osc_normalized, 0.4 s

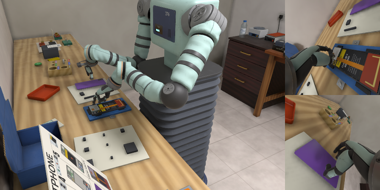R 370 -300 52, -1 0 -100, -1 -100 0, 27, tips 13 12 91, 13 67 92, 6 37 62. L 386 12 45, 0 0 -100, -88 48 0, 0, tips 27 -66 80, 24 -93 102, 5 -34 54. Base. Camera 625 878 585, -39 -78 -49, -89 45 -1

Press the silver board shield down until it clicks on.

[0.000, 0.000, 0.000, 0.000, 0.000, 0.000, 0.32, 0.000, 0.000, 0.000, 0.000, 0.000, 0.000, 0.000, 0.000, 0.000, 0.000, -0.003, -0.040, 0.000, 0.000, 0.000, 1.00, 0.000, 0.000, 0.000, 0.000, 0.000, 0.000, 0.000, 0.000, 0.000, 0.000, 0.000, 0.000]
